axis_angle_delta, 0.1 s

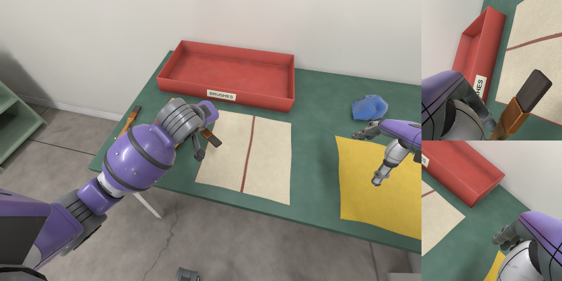R 432 -272 183, 0 0 -100, 99 14 0, 96, tips 15 -12 123, 21 106 124, 4 106 125, -13 107 122. L 490 150 96, 29 40 -87, -84 55 -2, 6, tips 15 -32 124, 15 -60 126, 6 -45 62, -10 -43 56. Base. Head 15 55. Camera 137 19 547, 55 15 -82, 26 -97 0

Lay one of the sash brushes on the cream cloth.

right position: 0.0 0.0 0.0; rotation: 0.99 -0.11 0.02 0.1
left position: -1.0 -5.2 -0.7; rotation: -0.01 0.00 1.00 8.2; gripper: 0.0; thumb: 0.2 -1.9 -0.6; index: 0.3 1.9 -0.8; middle: 0.0 0.0 0.0; ring: 0.0 0.0 0.0
base: 0.0 0.0 0.0
